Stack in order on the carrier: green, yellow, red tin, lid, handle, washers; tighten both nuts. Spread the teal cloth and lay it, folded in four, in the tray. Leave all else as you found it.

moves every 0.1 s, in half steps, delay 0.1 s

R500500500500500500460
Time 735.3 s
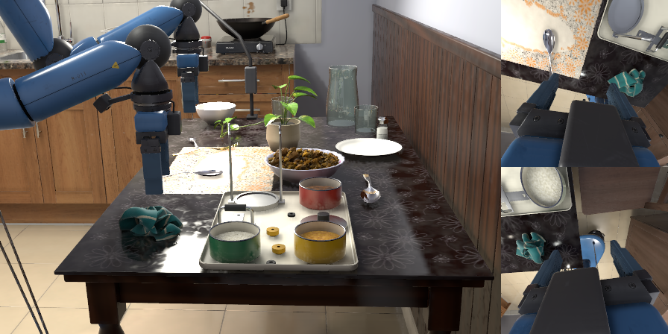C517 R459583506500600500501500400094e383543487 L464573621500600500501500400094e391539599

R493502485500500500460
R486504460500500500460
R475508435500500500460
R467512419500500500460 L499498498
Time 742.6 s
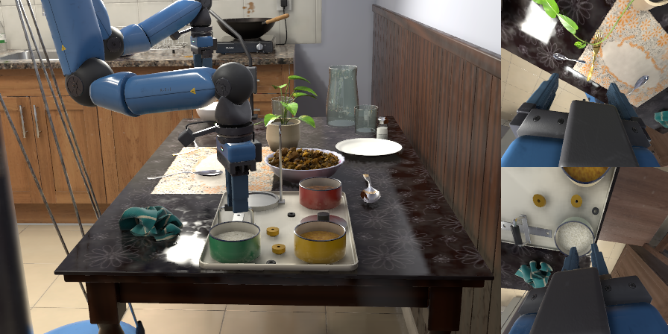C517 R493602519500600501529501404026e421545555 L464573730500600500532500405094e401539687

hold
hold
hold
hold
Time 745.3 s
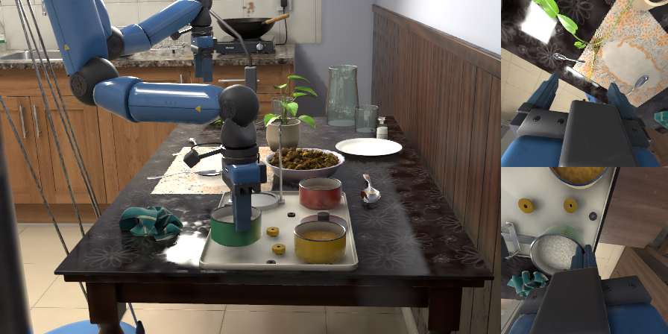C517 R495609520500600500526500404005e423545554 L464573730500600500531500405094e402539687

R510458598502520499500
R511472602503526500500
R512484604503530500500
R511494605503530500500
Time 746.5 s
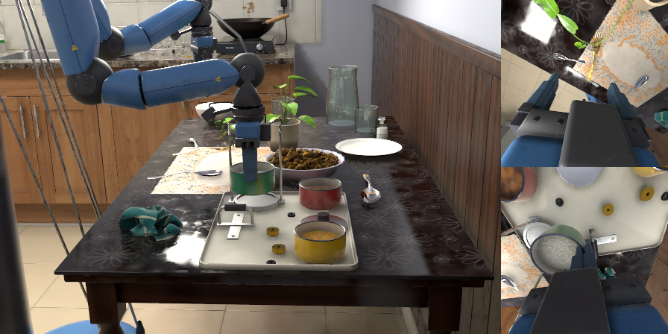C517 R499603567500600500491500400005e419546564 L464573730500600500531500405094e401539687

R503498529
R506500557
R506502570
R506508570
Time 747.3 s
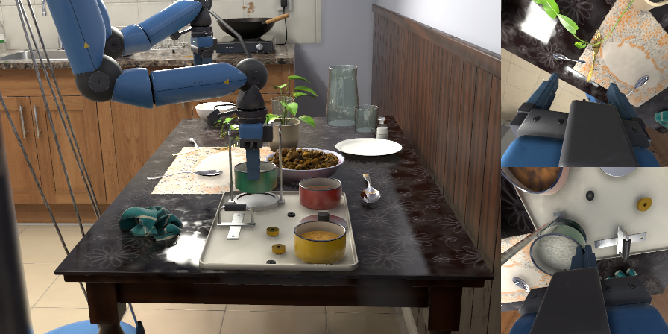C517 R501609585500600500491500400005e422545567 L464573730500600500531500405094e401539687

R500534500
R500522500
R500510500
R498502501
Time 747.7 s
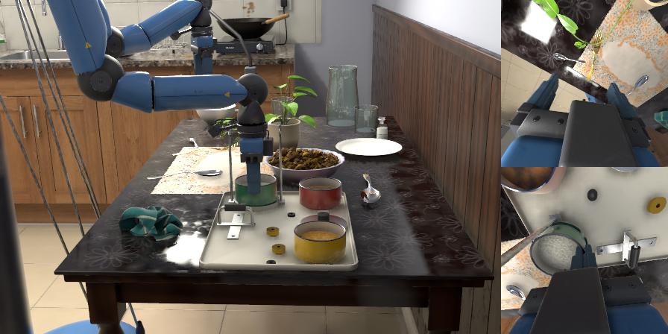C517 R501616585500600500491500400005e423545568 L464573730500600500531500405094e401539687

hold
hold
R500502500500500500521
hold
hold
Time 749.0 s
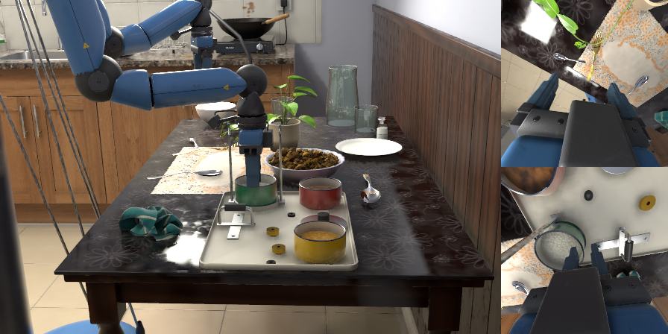C517 R500610583500600500486500401026e422545567 L464573730500600500532500405094e401539687

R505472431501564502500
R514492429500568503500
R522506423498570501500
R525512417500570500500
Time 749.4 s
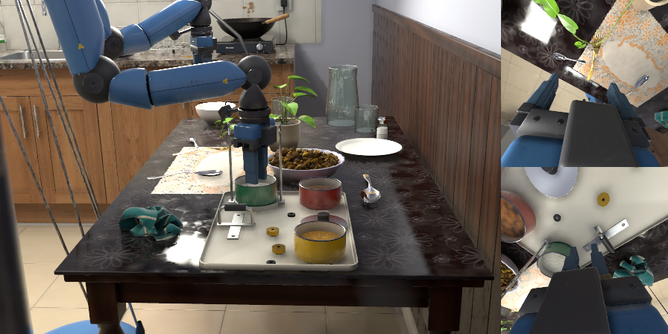C517 R503605568500600501441500419026e422545565 L464573730500600500532500405094e401539687

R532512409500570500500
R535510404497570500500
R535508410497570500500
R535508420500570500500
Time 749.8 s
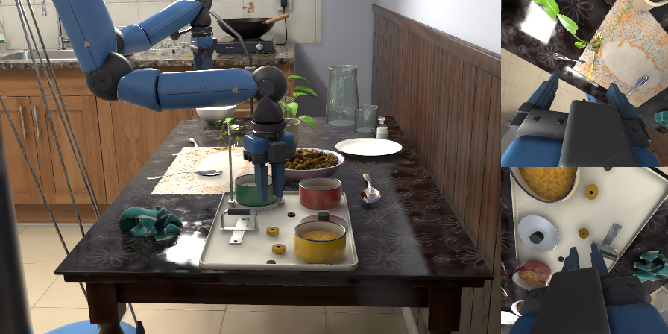C517 R510608548500600500408500462026e430543560 L464573730500600500532500405094e401539687

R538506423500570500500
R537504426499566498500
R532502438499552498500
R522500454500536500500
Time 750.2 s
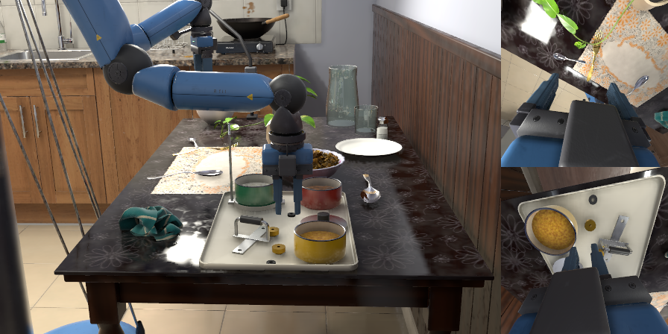C517 R518609531500600501401500512026e440539554 L464573730500600500531500405094e401539687

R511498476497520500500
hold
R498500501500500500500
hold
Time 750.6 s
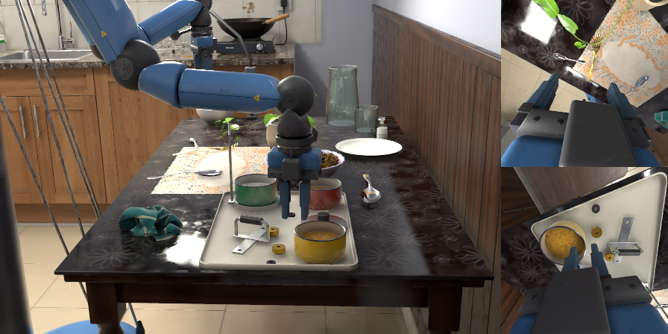C517 R520609527500600500403500524026e445537551 L464573730500600500531500405094e401539687

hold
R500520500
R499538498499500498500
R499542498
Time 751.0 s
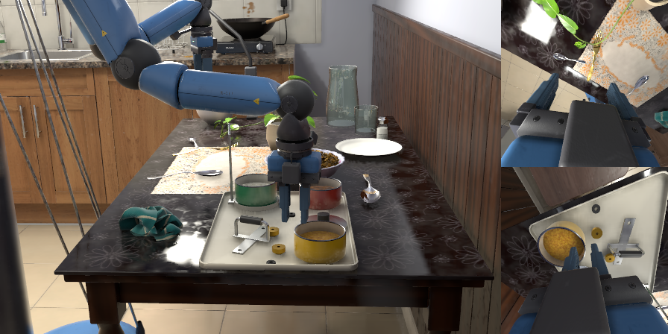C517 R520612527500600500403500524026e445536551 L464573730500600500531500405094e401539687

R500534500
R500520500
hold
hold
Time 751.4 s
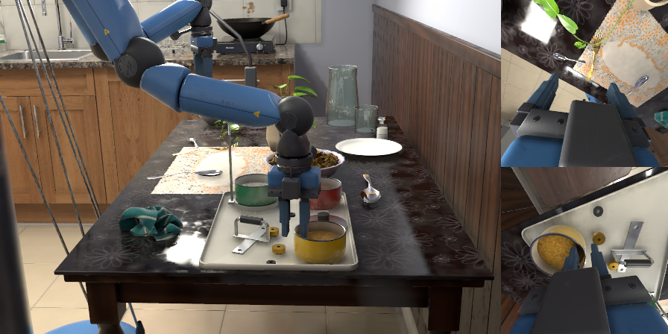C517 R520618527500600500403500524026e447536550 L464573730500600500531500405094e401539687

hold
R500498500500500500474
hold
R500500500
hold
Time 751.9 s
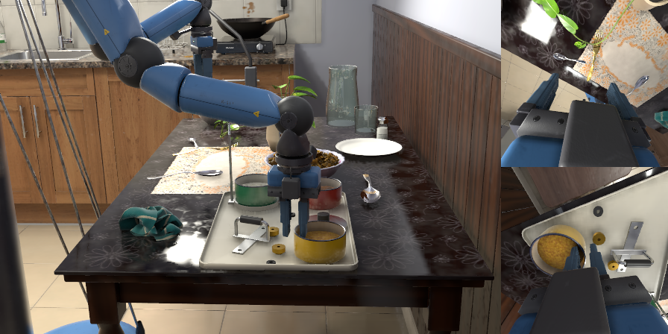C517 R520618527500600500403500524015e447536550 L464573730500600500531500405094e401539687

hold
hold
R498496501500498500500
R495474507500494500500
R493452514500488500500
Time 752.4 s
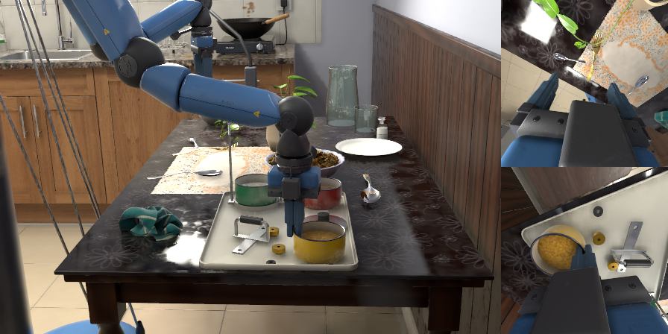C517 R519618527500600500403500524005e447536550 L464573730500600500532500405094e401539687

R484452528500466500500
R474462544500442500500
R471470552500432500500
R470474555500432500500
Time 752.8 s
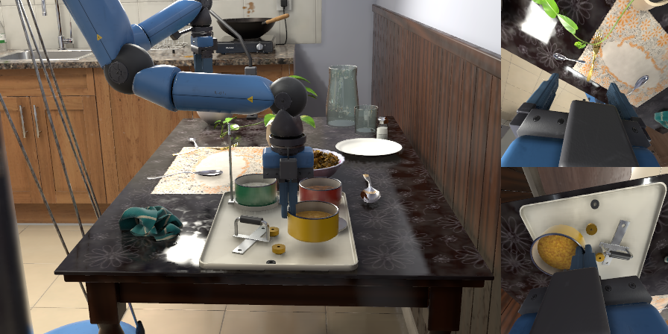C517 R516609533500600500400500498005e440539554 L464573730500600500531500405094e402539687

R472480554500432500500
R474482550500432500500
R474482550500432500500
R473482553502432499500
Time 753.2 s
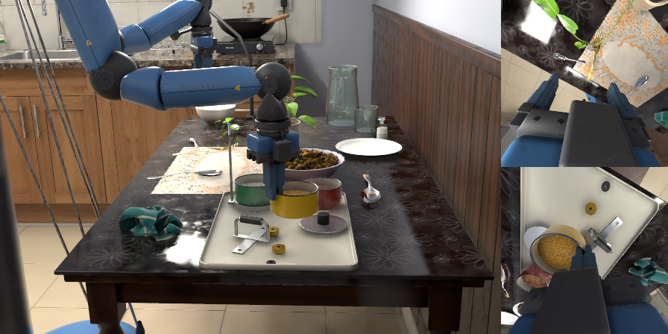C517 R510604545500600500415500448005e431543559 L464573730500600500532500405094e401539687

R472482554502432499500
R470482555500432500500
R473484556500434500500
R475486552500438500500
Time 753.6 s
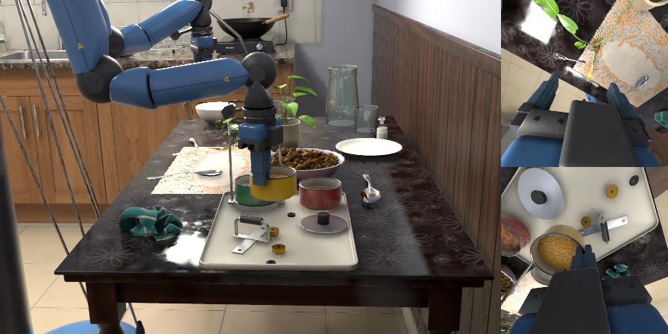C517 R504601556500600500452500412005e424545562 L464573730500600500531500405094e402539687

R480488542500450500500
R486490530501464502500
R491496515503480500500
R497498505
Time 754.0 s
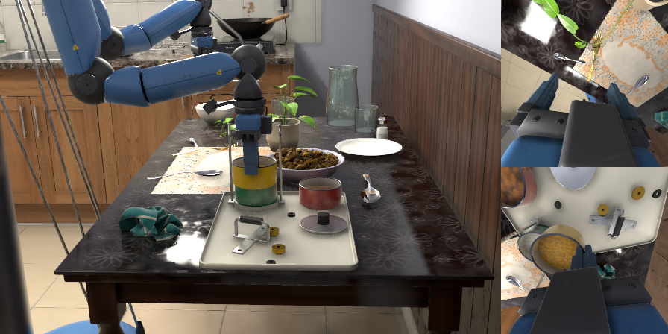C517 R499598566500600499489499401005e420546564 L464573730500600500532500405094e401539687

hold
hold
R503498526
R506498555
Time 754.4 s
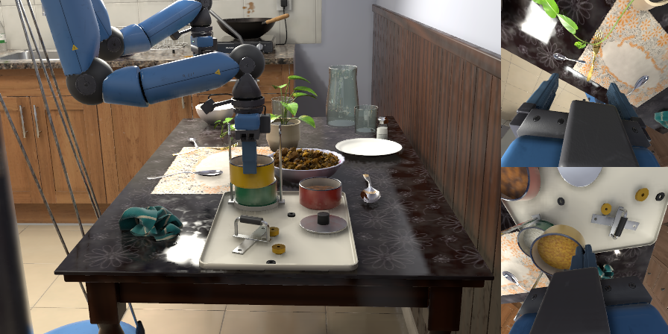C517 R499598566500600500492500400005e419546564 L464573730500600500531500405094e401539687

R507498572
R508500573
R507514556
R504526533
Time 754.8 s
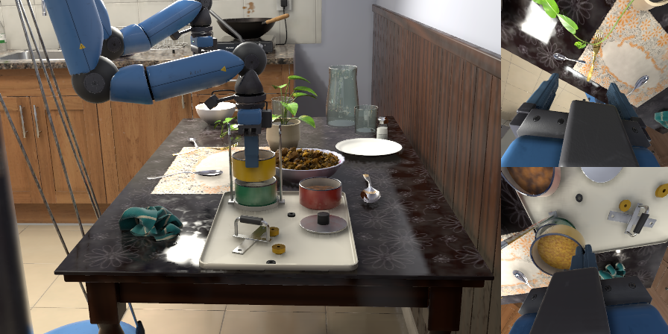C517 R500599580500600499492499400005e422545566 L464573730500600500532500405094e401539687

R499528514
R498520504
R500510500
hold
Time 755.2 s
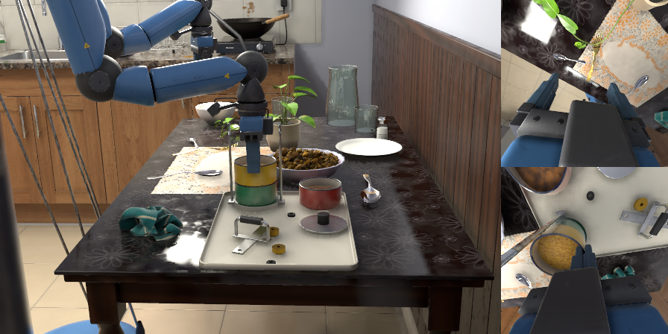C517 R501604585500600500492500400005e423545567 L464573730500600500531500405094e401539687

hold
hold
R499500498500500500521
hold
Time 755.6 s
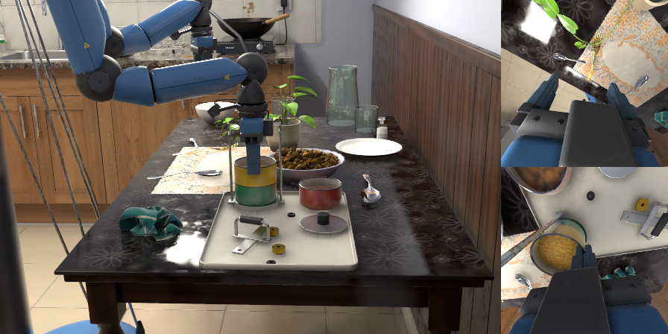C517 R501605585500600500492500400005e423545567 L464573730500600500531500405094e401539687

hold
hold
hold
hold
